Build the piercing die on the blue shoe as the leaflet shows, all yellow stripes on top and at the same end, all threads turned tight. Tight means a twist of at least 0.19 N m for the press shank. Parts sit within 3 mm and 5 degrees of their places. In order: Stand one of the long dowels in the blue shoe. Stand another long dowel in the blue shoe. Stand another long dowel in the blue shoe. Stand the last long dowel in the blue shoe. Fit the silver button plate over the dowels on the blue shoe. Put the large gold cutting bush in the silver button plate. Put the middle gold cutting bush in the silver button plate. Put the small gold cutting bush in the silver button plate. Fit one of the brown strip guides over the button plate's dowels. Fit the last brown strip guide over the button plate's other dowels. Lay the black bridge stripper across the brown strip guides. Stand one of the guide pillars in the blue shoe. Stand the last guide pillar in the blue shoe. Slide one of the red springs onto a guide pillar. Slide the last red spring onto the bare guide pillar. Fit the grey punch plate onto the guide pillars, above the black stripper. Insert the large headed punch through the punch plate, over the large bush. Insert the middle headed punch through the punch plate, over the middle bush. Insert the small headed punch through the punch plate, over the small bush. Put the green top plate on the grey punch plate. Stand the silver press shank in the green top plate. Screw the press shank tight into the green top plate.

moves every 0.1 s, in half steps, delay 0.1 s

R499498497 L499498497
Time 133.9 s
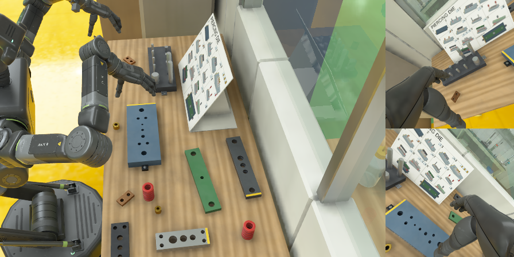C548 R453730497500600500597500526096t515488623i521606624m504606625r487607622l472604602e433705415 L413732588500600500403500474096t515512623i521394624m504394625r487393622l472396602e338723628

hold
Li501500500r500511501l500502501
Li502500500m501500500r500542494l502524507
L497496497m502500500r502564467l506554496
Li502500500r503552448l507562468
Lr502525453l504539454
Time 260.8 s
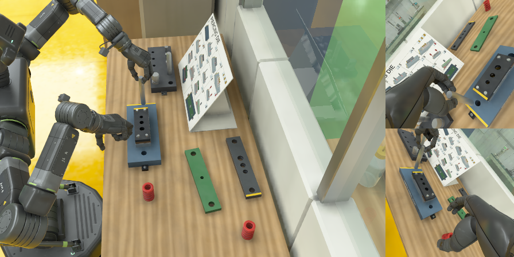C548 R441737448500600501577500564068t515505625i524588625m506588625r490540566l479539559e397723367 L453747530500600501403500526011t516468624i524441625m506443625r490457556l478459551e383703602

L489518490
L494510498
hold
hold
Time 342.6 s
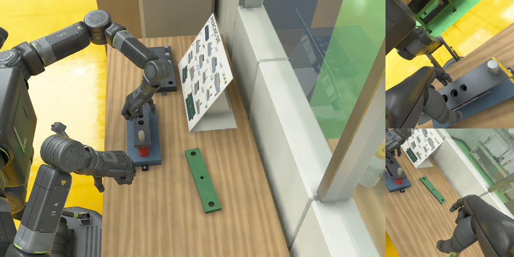C548 R454712393499600500585501553049t515503624i515590625m506543574r490540566l478539560e408710323 L456759502516599503597483516068t515495624i524412625m506412625r490460566l479460560e418702552

L499498502
hold
hold
hold
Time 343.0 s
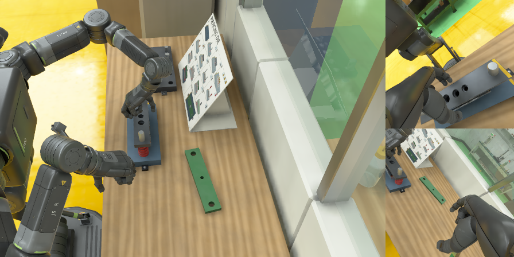C548 R454712393499600499585501553049t515503624i515590625m506543574r490540566l478539560e408710323 L456759502516599504597483516068t515495624i524412625m506412625r490460566l479460560e418702552

L508486520500484500500t500497500i500504500m500503500e494486506
L521476543499464502500t500491500i500509500m500508500
L539478575499442504500t500497500i500503500m500505500
L551492596496428505500t501488500i500506500m500505500r500500499l500500499
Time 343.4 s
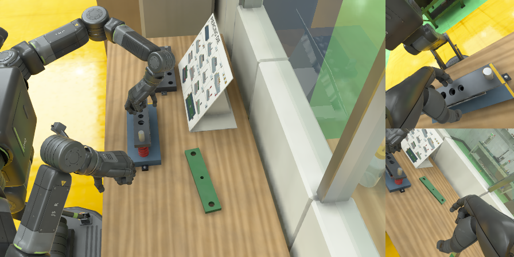C548 R454712393499600500585501553049t515503624i515590625m506543574r490540566l478539560e408710323 L460756510514599507591485538057t515489624i524418625m506417625r490460566l479460560e416700555

L557504609497418503500t500499500i500502500m500501500r499500500l500501500
L557510614497416503500t500496500i500505500m500505500e481516525
L554512612495416502500t499498500i500504500r500500501e484514520
L548510617496416501500m500505500e484516520
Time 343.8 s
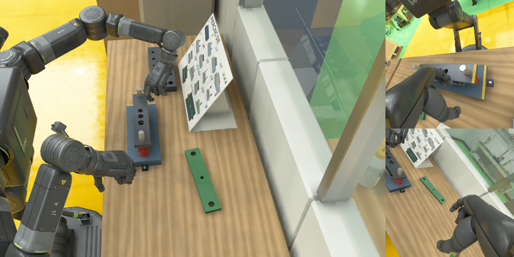C548 R454712393499600499585501553049t515503624i515590625m506543574r490540566l478539560e408710323 L472758532505599509555490583049t515485624i524422625m506421625r490460566l479461560e412704560

L539512618496416501500t501483497i499508499m500507498r500500499l500499499e480516521
L529514623496416501500t500499500i500501500m500501500r500500499l500499500e477514522
L517512625496416499500r499500500
L507512625496416499500r500500501l500500501
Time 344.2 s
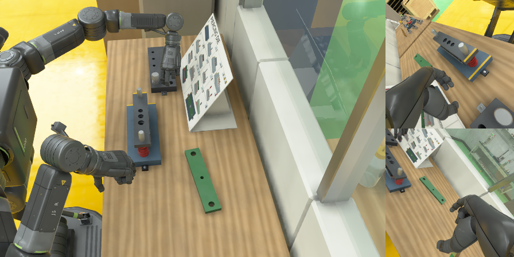C548 R454712393499600499585501553049t515503624i515590625m506543574r490540566l478539560e408710323 L479760557499600507499493600040t515480624i524425625m506425625r490460565l479460559e408707565

L498512626495414496500
L492512624495416496500
L487514621497418497500e446506538
L486516616498420495500e447502536
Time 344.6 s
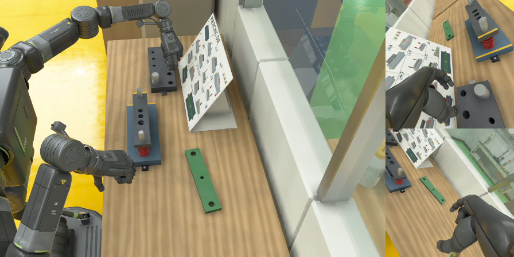C548 R454711393499600499585501553049t515503624i515590625m506543574r490540566l478539560e408710323 L477764583497600502443497582044t515483624i524424625m506424625r490460566l478461560e398710572

L489518596498432495500
L492522571499448496500
L495526543501466498500
L498528523501480498500
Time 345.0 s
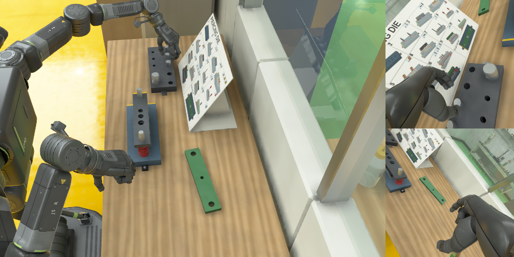C548 R454712393499600499585501553049t515503624i515590625m506543574r490540566l478539560e408710323 L476768599499600500415500553044t515483624i524424625m506424625r490460566l478461560e391712577

L500518506
hold
hold
hold
hold
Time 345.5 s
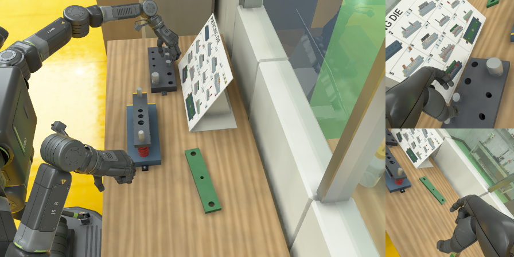C548 R454712393499600499585501553049t515503624i515590625m506543574r490540566l478539560e408710323 L476771600500600500414500550044t515483624i524424625m506424625r490460566l478461560e391713577

L498498499
L498504499t500494500i500505500m500504500
L498516499500498500500
L501526498t500494500m500504500
L501528498t500495500i500505500m500504500
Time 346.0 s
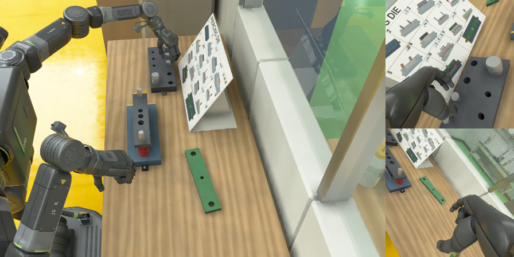C548 R454712393499600499585501553049t515503624i515590625m506543574r490540566l478539560e408710323 L476774600500600500413500550034t515478624i524429625m506427625r490460566l478461560e391715577

L499520497t500496500m500504500
Lt500496500i500504500m500504500
L498500499t500495500i500505500m500504500
Lt500495500m500504500
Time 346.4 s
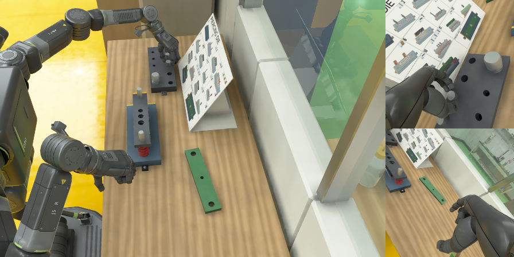C548 R454712393499600499585501553049t515503624i515590625m506543574r490540566l478539560e408710323 L476777600500600500413500550025t515473625i524434625m506432625r490460566l478461560e391716576

Lt500495500i500505500m500504500
Lt500496500i500505500m500504500
Li500505500m500504500
Lt500500499i500499500m500504501
